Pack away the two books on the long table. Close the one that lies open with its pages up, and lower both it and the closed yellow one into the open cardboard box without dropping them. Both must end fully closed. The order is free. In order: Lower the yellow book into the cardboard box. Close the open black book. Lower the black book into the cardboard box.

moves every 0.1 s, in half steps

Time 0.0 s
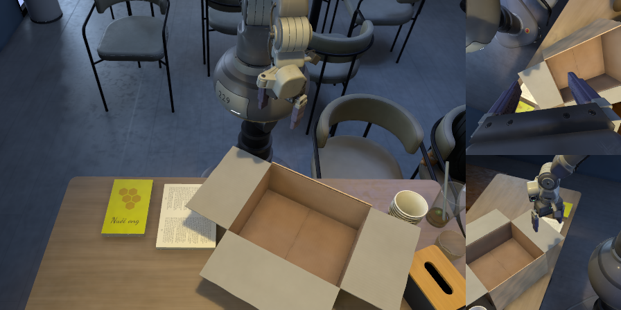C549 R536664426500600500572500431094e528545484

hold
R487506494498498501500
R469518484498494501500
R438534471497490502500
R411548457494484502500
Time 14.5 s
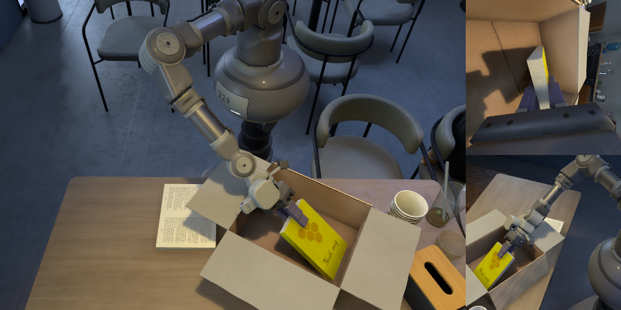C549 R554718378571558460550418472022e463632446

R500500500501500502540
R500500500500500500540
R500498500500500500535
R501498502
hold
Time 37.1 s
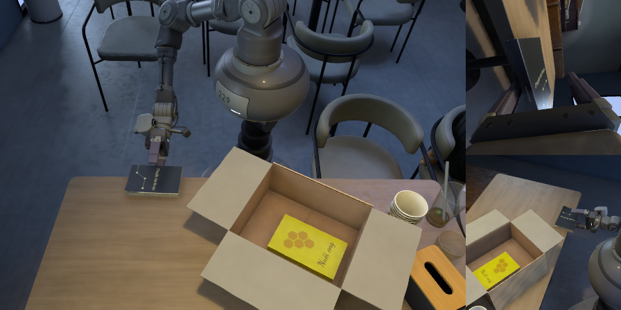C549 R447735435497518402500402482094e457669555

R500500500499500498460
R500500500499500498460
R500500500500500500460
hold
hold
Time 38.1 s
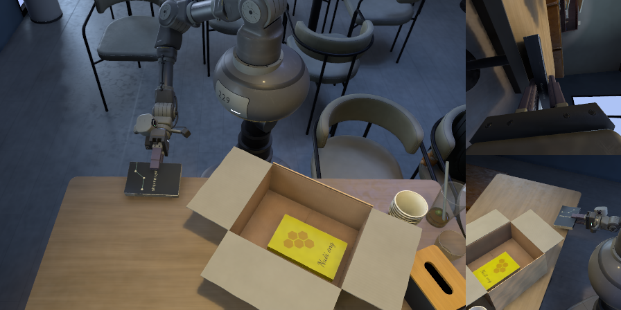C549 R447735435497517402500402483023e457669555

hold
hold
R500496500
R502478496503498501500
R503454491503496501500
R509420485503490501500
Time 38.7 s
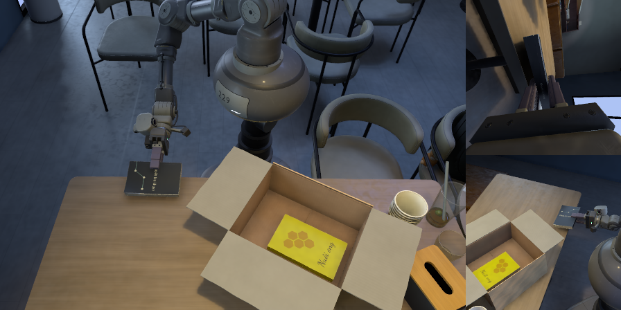C549 R447733434498519402500402481022e456667556

R515394479502486503500e466414503
R527376471505480504500e460398493
R537368465506476506500e457384485
R548368460509472506500e456376469
R558372458509470506500e458370456
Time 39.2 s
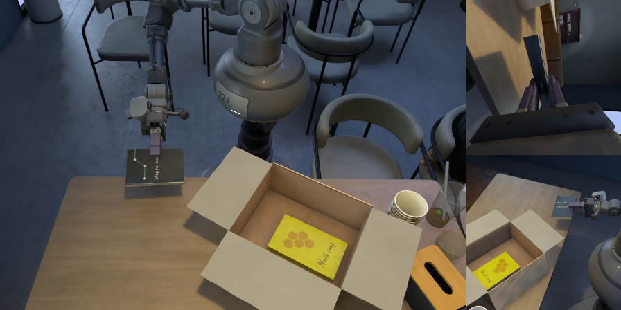C549 R452710429510523403505403477022e449648555

R570378453510468508500
R580386451510468508500
R592396448512468507500
R601408447510470505500
R612422445508472505500
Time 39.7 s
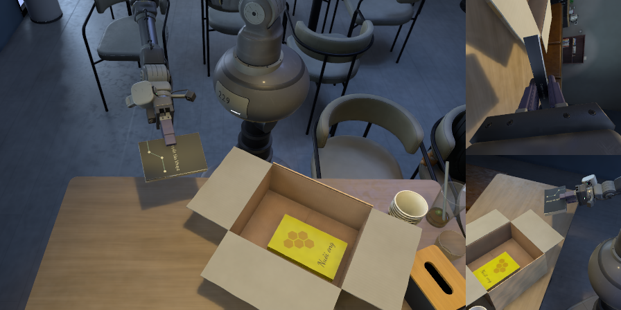C549 R468688419529532410516406471022e442623542

R621438444508474505500
R627452442508476505500
R630464440508478505500
R632474439507478503500e477594424
R632482439507478503500e481598408
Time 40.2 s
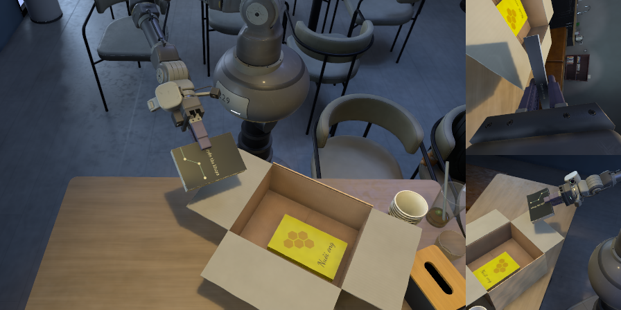C549 R492679407542539418524408468022e438627529

R634490438508476505500e484580387
R634496438508474505500e494554364
R634500438508474505500
R634504438509472506500
R634510438509470506500e525488332
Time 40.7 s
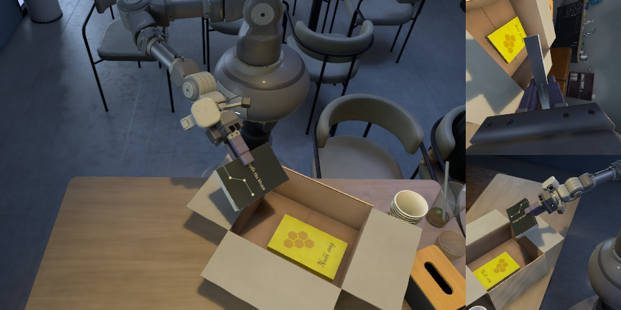C549 R519678394554546429533411467022e437637502

R634514438512468507500e536466330
R631522437512468507500e552450329
R629528438512468507500e567434331
R623538440512466507500e580446339
R611546443512468507500e577486365
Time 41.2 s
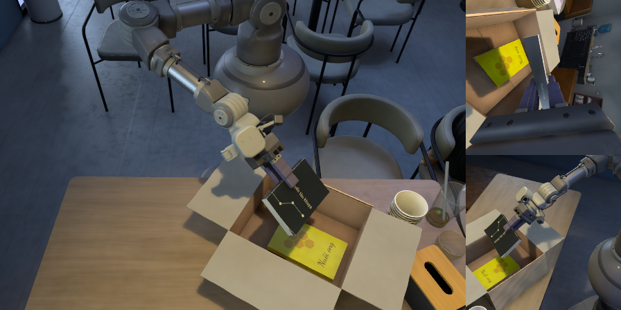C549 R545683382566554448544416469022e447627468

R586550457509474506500e564530400
R559550469507480503500e543548434
R532534484e522538464
hold
R503508498500498500500
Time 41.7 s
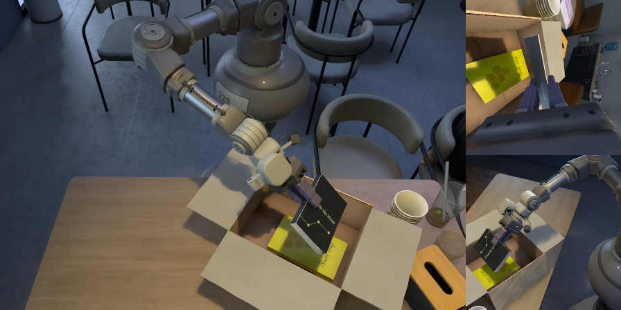C549 R557691376570558460551419471022e456633454

hold
hold
hold
R508520495
R517546489
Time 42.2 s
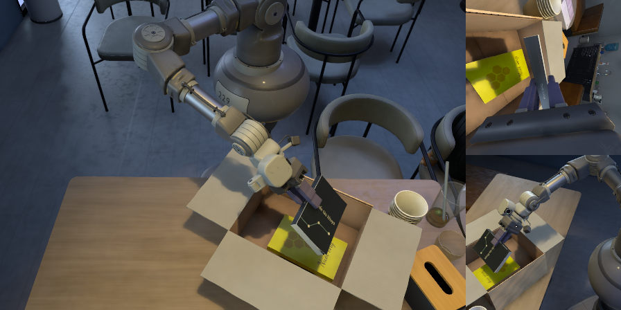C549 R558693376570559460551419471022e456634453

R528576484
R535592480
R536604479
R539604480
R532592484
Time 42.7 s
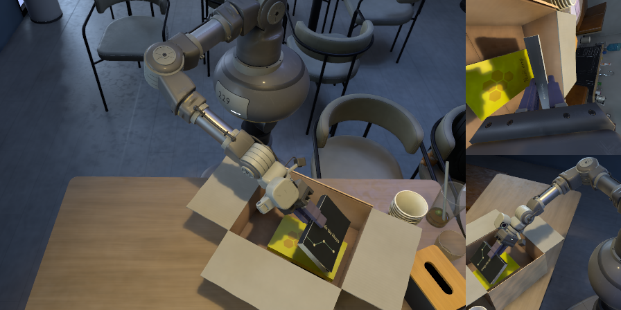C549 R564710372571559460551419471022e463644447

R521574489
R510552494
R505536497
R503520501
hold
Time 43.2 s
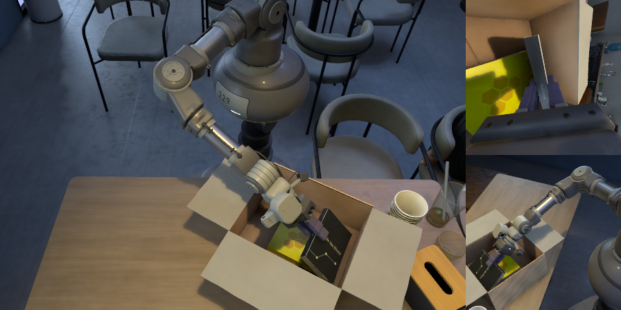C549 R567721370571558460551419471022e468652444

hold
hold
R500498500500500500500
hold
hold
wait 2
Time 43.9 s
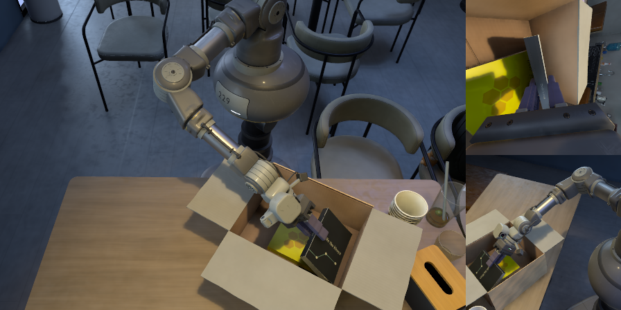C549 R567721370571557460550418472022e467653445

hold
hold
hold
hold
hold
R501498502499500498528
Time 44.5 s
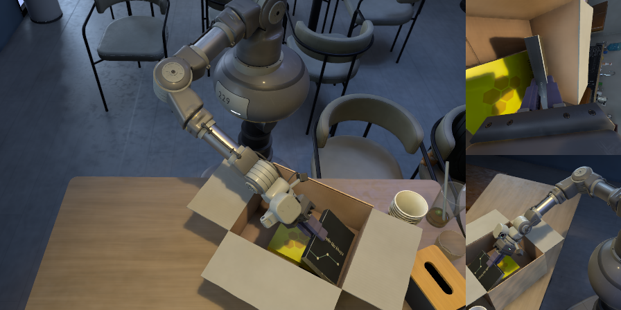C549 R567721370571558460550418472018e467652445

hold
hold
R500498500
hold
hold
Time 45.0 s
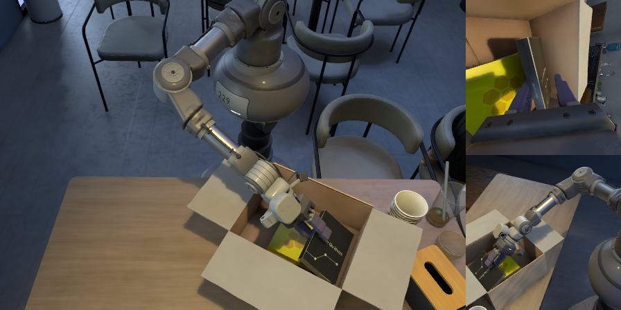C549 R567721370571557460550418472046e467653445

R498500501
R490514506504500507500
R480532513509500513500
R472544516510500520500
R470548517511500521500
R472536516508500516500
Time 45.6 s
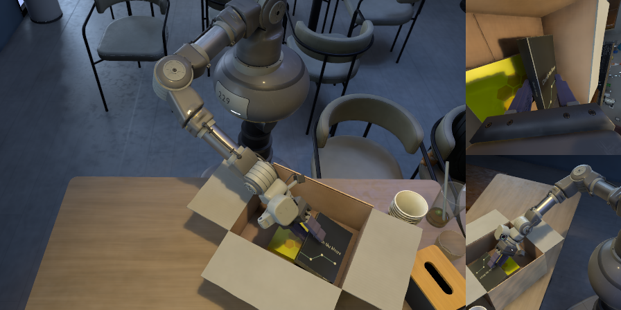C549 R563727372566565462556424468046e468650443

R476522515506500510500
R478508514
R481502512
R483500511
R483500511
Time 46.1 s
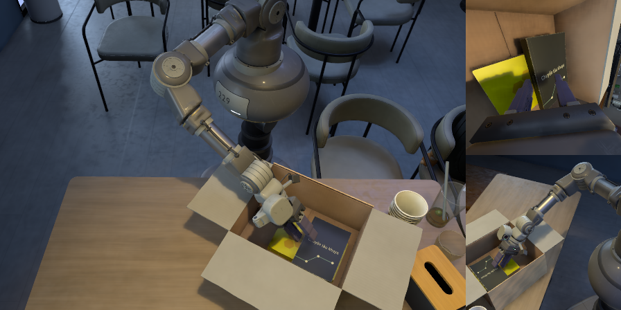C549 R559730375563569464560427466046e467648444

R487500509
hold
hold
hold
R490482506500500500540
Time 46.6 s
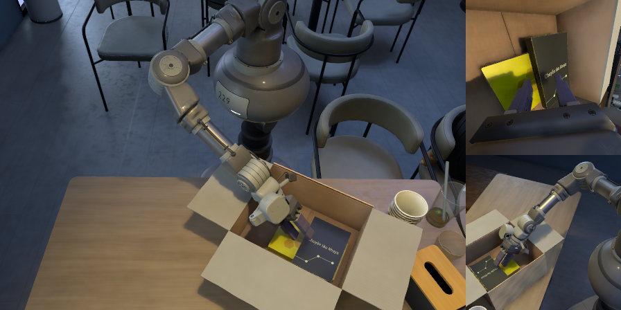C549 R557730376563569464560427466046e465648446

R479460511500500500540
R475430513500500500540
R481406512500500500540
R487384509500500500540
R488368508500500500536
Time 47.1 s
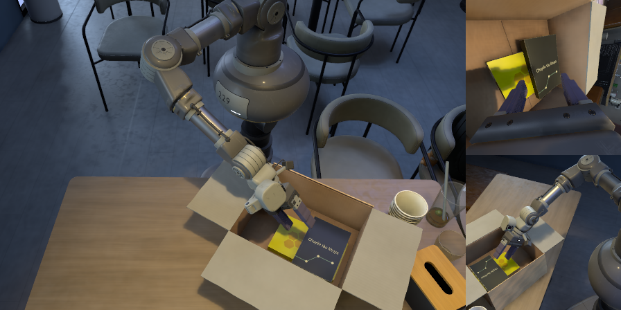C549 R554716378563569464559427466080e460638449

R488362508e473426532
R489366509e476436532
R491386508e481448529
R494412506
R498446504
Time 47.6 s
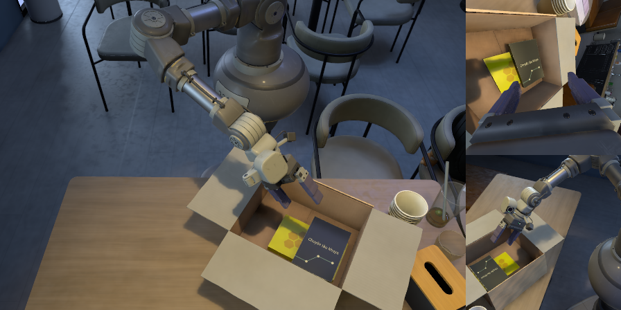C549 R552692379563569464560427466094e456624455

R498472501
hold
hold
hold
hold
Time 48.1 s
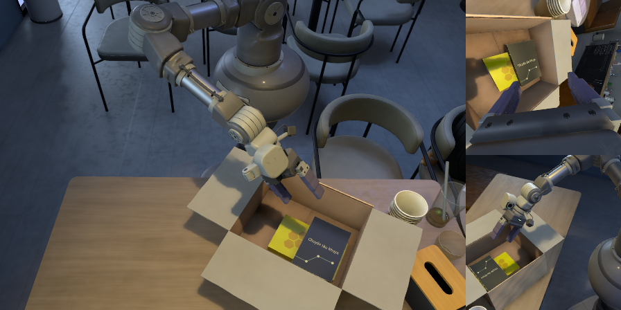C549 R551689379563569464560427466094e455622456

hold
hold
hold
hold
hold
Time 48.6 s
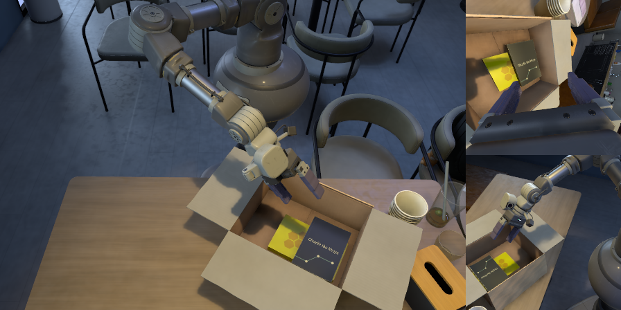C549 R551689379563569464560427466094e455623456

done
